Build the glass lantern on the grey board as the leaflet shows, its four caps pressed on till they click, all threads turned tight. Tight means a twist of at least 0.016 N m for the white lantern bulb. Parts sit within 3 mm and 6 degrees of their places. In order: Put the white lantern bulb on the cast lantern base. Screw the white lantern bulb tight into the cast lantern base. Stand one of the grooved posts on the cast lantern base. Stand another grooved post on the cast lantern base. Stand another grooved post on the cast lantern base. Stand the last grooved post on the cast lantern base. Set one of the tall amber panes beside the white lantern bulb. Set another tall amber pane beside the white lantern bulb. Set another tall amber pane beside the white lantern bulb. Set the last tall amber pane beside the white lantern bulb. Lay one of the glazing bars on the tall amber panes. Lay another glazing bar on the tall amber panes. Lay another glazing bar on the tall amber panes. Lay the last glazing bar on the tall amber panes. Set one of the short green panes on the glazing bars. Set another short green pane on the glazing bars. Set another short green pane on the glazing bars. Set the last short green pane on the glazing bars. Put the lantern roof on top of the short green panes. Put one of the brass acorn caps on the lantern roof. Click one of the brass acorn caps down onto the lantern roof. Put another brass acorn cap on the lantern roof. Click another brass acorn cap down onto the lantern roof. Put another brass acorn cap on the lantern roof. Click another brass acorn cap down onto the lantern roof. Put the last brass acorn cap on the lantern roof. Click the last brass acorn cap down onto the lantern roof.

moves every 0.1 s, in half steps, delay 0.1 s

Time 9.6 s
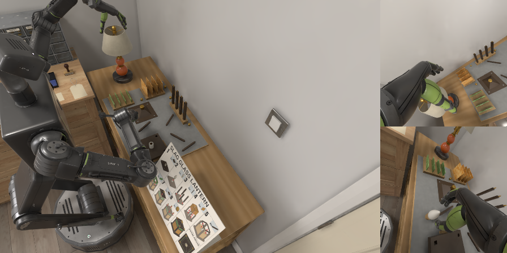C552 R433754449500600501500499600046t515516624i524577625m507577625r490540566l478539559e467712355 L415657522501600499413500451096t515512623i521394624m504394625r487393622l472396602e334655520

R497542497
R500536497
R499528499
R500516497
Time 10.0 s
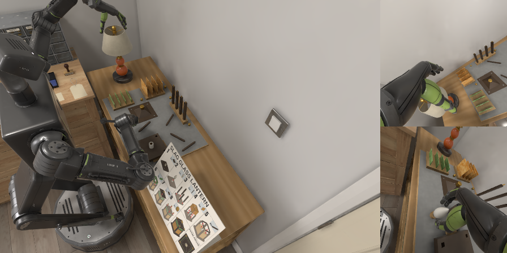C552 R432763449500600501500499600046t515516624i524577625m507577625r490540566l478539559e465717354 L415657522501600499413500451096t515512623i521394624m504394625r487393622l472396602e334655520

hold
hold
hold
Rt500505500i500495500m500495500
hold
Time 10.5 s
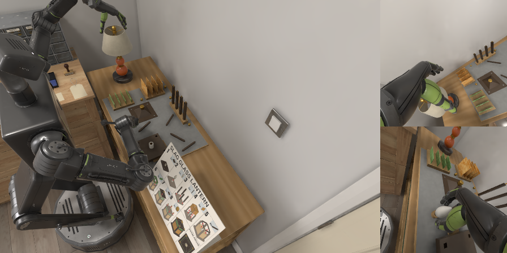C552 R432766449500600501500499600046t515516624i524577625m507577625r490540566l478539559e464717354 L415657522501600499413500451096t515512623i521394624m504394625r487393622l472396602e334655520

Rt500505500i500495500m500495500
Rt500504500i500495500m500495500
Rt500504500i500495500m500495500
Rt500504500i500495500m500495500
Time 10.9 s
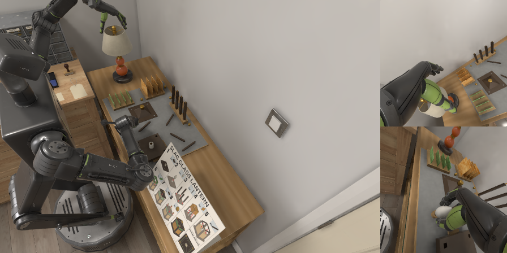C552 R432765449500600501500499600033t515522624i524570626m507570625r490540566l478539559e464717354 L415657522501600499413500451096t515512623i521394624m504394625r487393622l472396602e334655520

Rt500504500i500495500m500495500
Rt500505500i500495500m500495500
Rt500501500i500499500m500499500
Rt500506498i499498499m499498498
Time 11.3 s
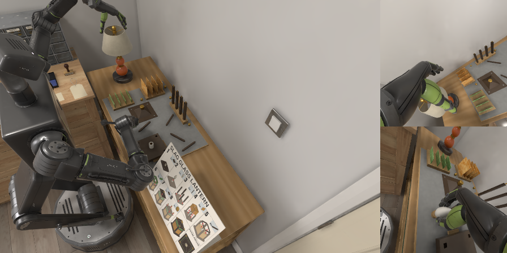C552 R433765449500600501500499600027t515524625i524565626m507566626r490540566l478539559e464717354 L415657522501600499413500451096t515512623i521394624m504394625r487393622l472396602e334655520

Rt501512497i499496499m499496498r500500497l501500498
Rt501515496i499494498m499494497
Rt501513497i499493498r500500497l501501497
Rm500493498r500500497
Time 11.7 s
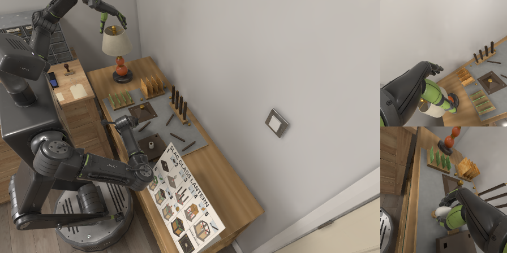C552 R433766449500600501500499600025t516526624i524566626m506566625r490540563l479539558e464717354 L415657522501600499413500451096t515512623i521394624m504394625r487393622l472396602e334655520

Rr500500497l501500498
Rt500513497r500500497l500500498
hold
Rr500501497l500500498
